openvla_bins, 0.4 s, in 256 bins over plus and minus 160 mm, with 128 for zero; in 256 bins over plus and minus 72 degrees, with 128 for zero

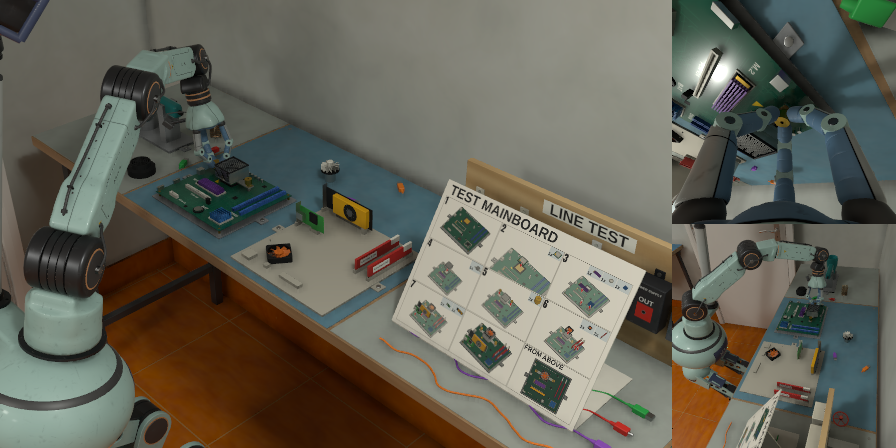R -298 -156 2294, 20 91 35, 51 -40 76, 11, tips 0 -14 145, 11 6 145, -12 8 146. Base. Camera 1148, 0 -84 -54

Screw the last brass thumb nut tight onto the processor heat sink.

128 128 128 128 128 128 0 128 117 134 143 132 138 116 142 139 128 128 128
